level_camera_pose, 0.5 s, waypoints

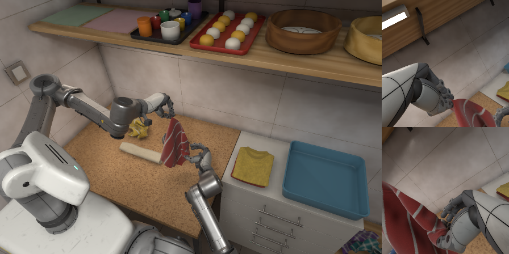R -51 820 692, -74 29 60, 63 1 77, 40, tips 14 23 134, 26 78 135, 7 79 135, -11 44 71. L -116 623 730, 33 90 29, -52 43 -74, 0, tips 17 -40 135, 26 -51 135, 8 -51 135, -11 -47 60. Base. Camera 1806, -4 69 72, 100 5 0
R487705423426529560563501577040t500500500i500500500m500500500r500500500 L471656432533590529448543426000t500500500i500500500m500500500r500500500 B500500500

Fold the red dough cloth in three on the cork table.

Lt502481493i497509497m498509495r500501500
